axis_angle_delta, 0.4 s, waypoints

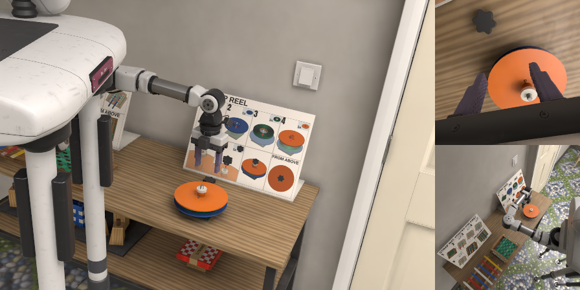R 522 -401 122, 0 -1 -100, -45 -90 1, 62. Base. Camera -842 -458 872, 90 2 -44, 7 -99 9

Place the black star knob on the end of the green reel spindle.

position: 7.8 -0.8 -3.0; rotation: 0.04 0.06 1.00 6.2
